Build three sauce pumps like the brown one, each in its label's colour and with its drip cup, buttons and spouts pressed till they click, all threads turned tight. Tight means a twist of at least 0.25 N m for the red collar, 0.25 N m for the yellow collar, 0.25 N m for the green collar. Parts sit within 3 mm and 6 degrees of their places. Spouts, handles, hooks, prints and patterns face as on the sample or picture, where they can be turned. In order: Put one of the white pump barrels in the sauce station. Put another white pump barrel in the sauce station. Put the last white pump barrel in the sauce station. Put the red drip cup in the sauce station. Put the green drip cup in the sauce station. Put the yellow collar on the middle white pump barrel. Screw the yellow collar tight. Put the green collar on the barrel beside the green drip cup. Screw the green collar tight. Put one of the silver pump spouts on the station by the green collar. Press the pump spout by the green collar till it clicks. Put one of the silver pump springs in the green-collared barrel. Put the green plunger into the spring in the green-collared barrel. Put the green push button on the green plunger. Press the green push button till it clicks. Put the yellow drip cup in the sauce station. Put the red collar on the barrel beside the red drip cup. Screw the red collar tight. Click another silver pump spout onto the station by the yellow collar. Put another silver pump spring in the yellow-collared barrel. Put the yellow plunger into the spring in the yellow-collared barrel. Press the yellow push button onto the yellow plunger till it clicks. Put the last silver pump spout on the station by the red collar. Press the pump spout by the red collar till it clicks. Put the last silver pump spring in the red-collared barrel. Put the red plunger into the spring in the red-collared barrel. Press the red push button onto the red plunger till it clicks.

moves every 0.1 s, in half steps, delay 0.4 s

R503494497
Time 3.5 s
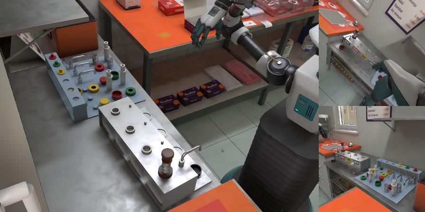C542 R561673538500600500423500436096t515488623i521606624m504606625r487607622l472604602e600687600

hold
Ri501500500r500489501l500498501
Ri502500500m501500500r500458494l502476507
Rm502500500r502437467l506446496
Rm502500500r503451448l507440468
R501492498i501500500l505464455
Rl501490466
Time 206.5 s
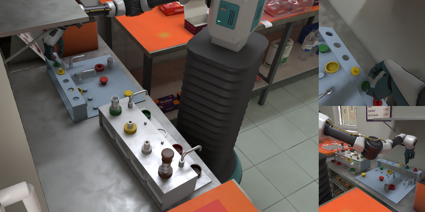C542 R390728578500600499436499423027t515526624i524568625m507568626r490540566l478539560e482678621

hold
hold
R504510499
R504522499
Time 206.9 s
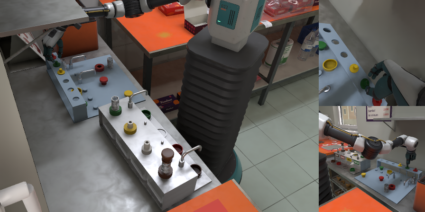C542 R390729578500600500436500423027t515526624i524568625m507568626r490540566l478539560e482678620

R504526499
R504520499t500505500i500495500m500494500
R504512501
Rt500505500i500495500m500494499
Rt500504500i500495500m500494499
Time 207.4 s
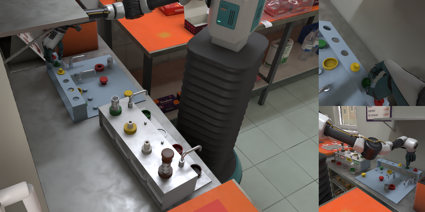C542 R390733578500600500436500423027t515526624i524568625m507568626r490540566l478539560e482680618

Rt500504500i500495500m500494500
Rt500504500i500495500m500495500
Rt500504500i500495500m500495500
Rt500499500i500494500m499500500
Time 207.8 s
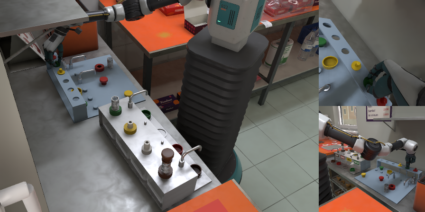C542 R390735578500600500436500423014t515532624i524562625m507560625r490540566l478539560e482681618

Rt500504499i499498499m499498499
Rt501510497i499497498m500496497r500500498l501500498
Rt501513496i499497498m500494497r500500497
Rt501511497m500495498r500500497l501500497
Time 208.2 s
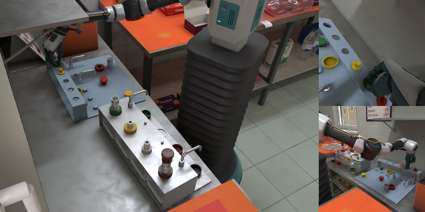C542 R390735578499600500436500423008t515534625i524556626m507557626r490540566l478539560e482681618

Ri499496499r500500497
R504496499r500500497l500500498
R504490499i499495498r500500497l500500498
R504478499
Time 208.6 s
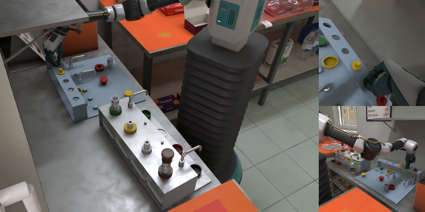C542 R390735578500600500436500423006t515536624i524556625m506556625r490540563l479539557e482681618

R504466501r500501497l501501498
R504460501
R504460501t500510497r500501497l500501498
R504460499
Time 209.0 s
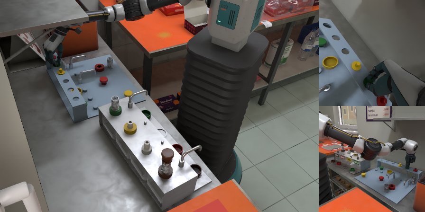C542 R390734578500600500436500423005t515536624i524556625m506556625r490540560l479540555e482680618

R504462501
R504460501i499496499m500494498r499501499l500501499
R504462501
R504462499
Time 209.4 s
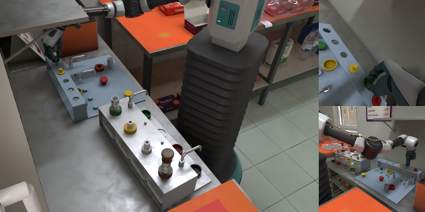C542 R390726578499600500436500423005t515536624i524556625m506556625r490541557l479541552e481678621

R504462499
R504462501
R511464495
R529472484502500499500
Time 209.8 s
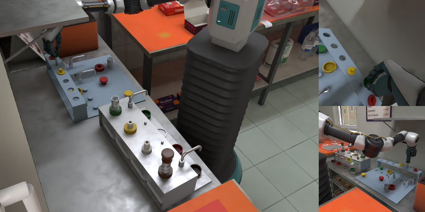C542 R390720578500600500436500423005t515536624i524556625m507556626r490542556l478542552e481674623

R550476465506500498500
R572478446508500498500
R587476432508498500500t500511496i499495498m499493496r500501499l500500499
R593476426506496500500t501513496i498494498
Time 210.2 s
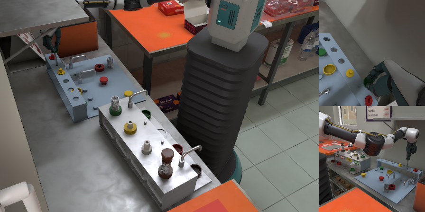C542 R392714577500600500436500423005t515536624i524556625m507556626r490542556l478542552e481671627

R593472424506494500500t501514495m499492496
R588472421504492501500
R582468414501490502500
R572466411497488503500
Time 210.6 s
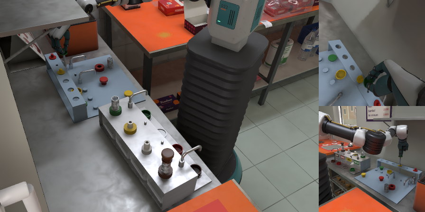C542 R408710565500600506437504422005t515536624i524556625m506556625r490543556l478542551e483666635

R565464407493484504500
R557464402490478507500
R557470401487476506500
R562482403484476501500
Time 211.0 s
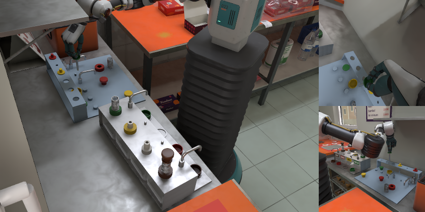C542 R424704548497600507442504418005t515536624i523556625m506556625r490543556l478542551e484677628

R569488407484478496500
R577484413490482495500
R580476415498486494500
R578470417503488497500t499509497i499496498m500495498
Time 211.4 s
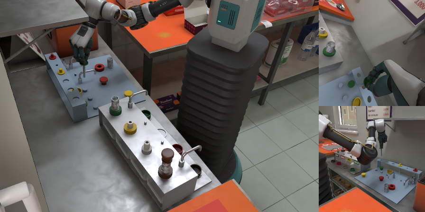C542 R436699528494600497456495411005t515536624i523556625m506556625r490543556l478542551e487692609

R573466421506488498500t499510497i499495498m500494498
R567466429506486498500t499509497
R558472440506486498500
R552480448506486498500
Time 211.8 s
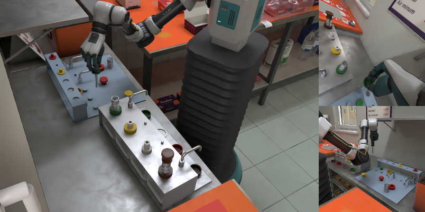C542 R452695511498600494465493406005t515536624i523556625m506556625r490543556l478542551e496701584

R542490457506486498500
R532500468504484499500t500510497i500497499m499495497
R521504479502488501500
hold
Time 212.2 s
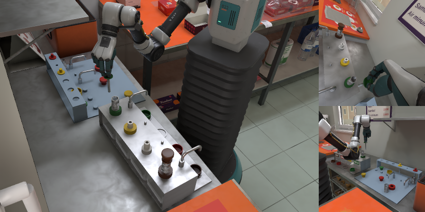C542 R464690498500600498475498403006t515535624i523556625m507556626r490543556l478542551e506700561

R504496499500498500500
hold
hold
R504504501
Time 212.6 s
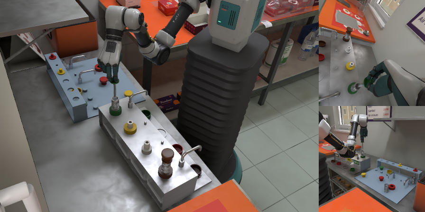C542 R468691493500600500482500402005t515535624i524556625m506556625r490543556l478542551e510699555

R502512501502500499500
R502522501
R502528499
R504530499
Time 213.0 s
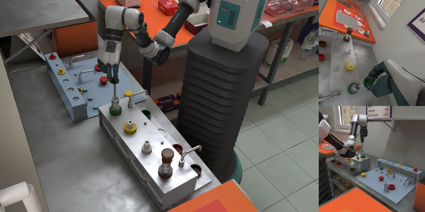C542 R468691493500600500483500401005t515535624i524556625m506556625r490543556l478542551e510699555

R504528501
R504522501
R502514501
R502512499
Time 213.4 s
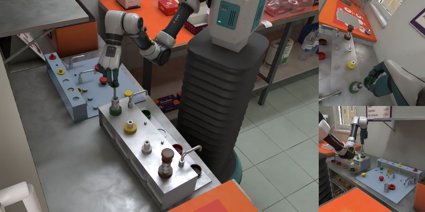C542 R468697493500600501483501401005t515535624i524556625m506556625r490543556l478542551e512702557

R502512499
hold
R504502501
Rt500511496i499496498m500494497
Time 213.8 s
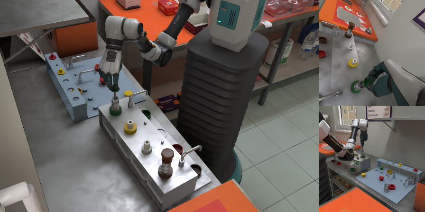C542 R468702494500600501483501401005t515535624i524556625m506556625r490543556l478542551e513704559

Rt500512496i499495498
Rt500513496m500493497
R502506501t500514495i498494498
R502522501
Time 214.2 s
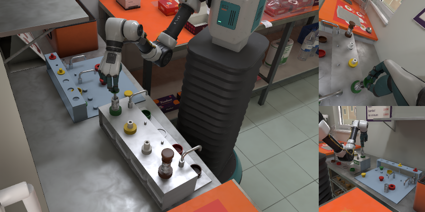C542 R468703493500600501483501401005t515536624i524556625m506556625r490543556l478542551e513705559

R502536501
R504544499
R504540499
R502530501
R502518501t500507498i500497499m500496498
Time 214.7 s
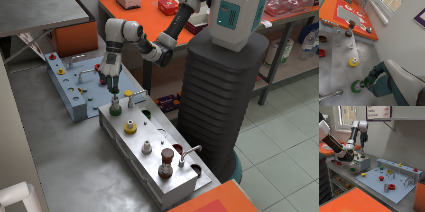C542 R468705494500600500483500401005t515536624i523556625m506556625r490543556l478542551e514706561

R502510501t501500500i500499500m500499500
R504506501t500498500i500502500m500502500
Rt500496500i500505500m500504500
Rt500492500i500510500m500511500r500499502l500499501
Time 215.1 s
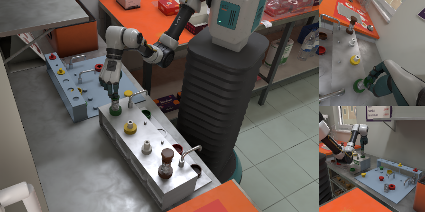C542 R468712493500600500483501401005t515536624i524556625m506556625r490543556l478542551e516708563

Rt500490500i500512500m500512500r500498506l501497503
R502502499t500495500i500512501m500511501r500499504l500499504
R502498499t500499500i500509501m500508501r500497504l501499503
R502482499i500504501r500498504l501499505
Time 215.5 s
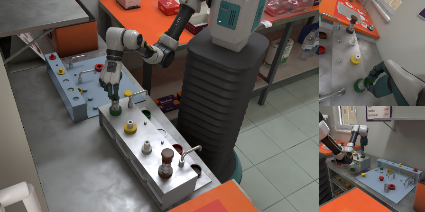C542 R468712494500600500483500401010t515533624i524558624m506559625r490543556l478542551e516709563

R501462502t500493500i500506500m500513501
R486454510497496503500t500486500i500511500m500513500l500500504
R468460520494490508500t500487500m500508500r500501501l500500502
R444470537490482515500r500501501
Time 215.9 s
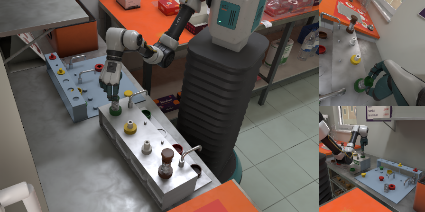C542 R468712494500600501483501401029t515526624i523571625m506570625r490540561l478540555e516708563

R427476550486476523500r500501501
R420488560484474525500r500500501
R424502561484474525500r500500501
R433524565484472525500
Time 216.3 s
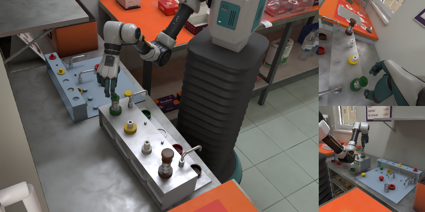C542 R464705496497600498488498401053t515514624i523581625m506582625r490540564l478539559e508705568

R443546568487472527500
R454566571487474529500
R465578573489474528500
R477584571489474528500
